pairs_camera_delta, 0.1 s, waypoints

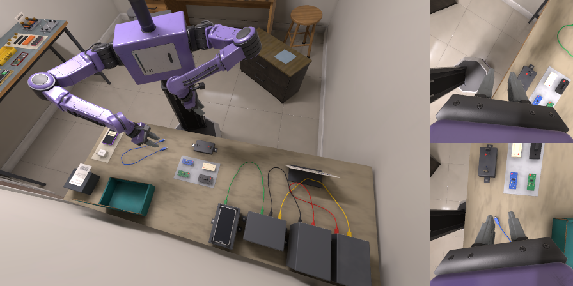R -300 -6 990, 51 38 77, 1 90 -44, 32. L -71 -173 1014, 46 37 81, 8 89 -45, 32. Base. Camera 1851, -10 -44 -89

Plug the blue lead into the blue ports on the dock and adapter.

R: position x=+1 y=-1 z=+0 rotation rx=+0.0 ry=+0.0 rz=+0.0 | L: position x=+1 y=-1 z=+0 rotation rx=-0.4 ry=+0.1 rz=+0.1 | base forward=+0 left=+0 turn_left=-5.3
